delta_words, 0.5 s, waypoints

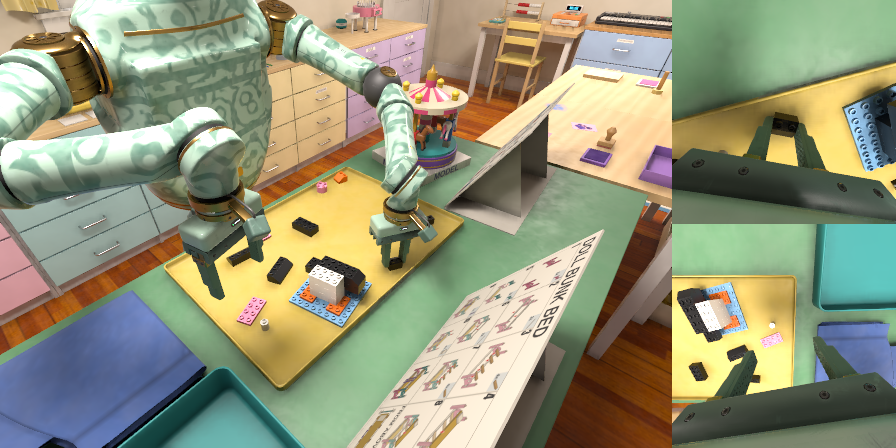R -157 401 392, 0 100 1, -51 1 -86, 79. L 123 573 595, -1 100 0, -95 -1 -31, 31. Base. Camera 598, -1 62 78, 100 1 0

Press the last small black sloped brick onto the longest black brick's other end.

R right 0 L left 19 up 26 near 4 ccw 4 close 31
